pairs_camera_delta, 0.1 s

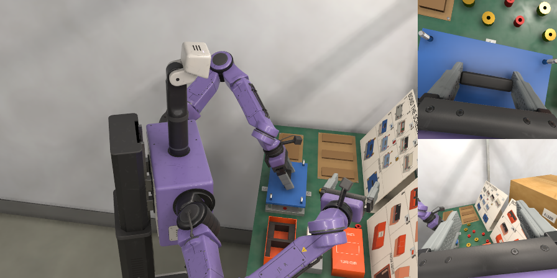R 367 114 1374, 50 -45 74, 86 17 -47, 94. L 287 138 1941, 46 76 45, -16 57 -80, 80. Base. Camera 1325, 0 -81 -59

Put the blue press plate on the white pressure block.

R: position x=+0 y=+0 z=+0 | L: position x=+0 y=+0 z=+0 rotation rx=+0.7 ry=+0.0 rz=+0.0 grip=+14 | base forward=+0 left=+0 turn_left=+0.0
